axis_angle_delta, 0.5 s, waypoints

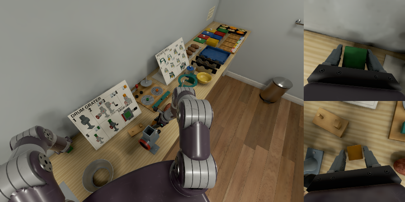R 474 -247 38, 32 41 -85, 79 -62 -1, 52. L 544 365 55, 47 32 -82, 55 -83 -1, 68. Base. Camera 14 -29 927, 58 -24 -78, -38 -92 0

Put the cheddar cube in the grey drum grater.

right position: 0.0 0.0 0.0; rotation: -0.12 -0.22 0.97 0.1
left position: 0.1 0.0 0.1
base: 0.0 0.0 0.0
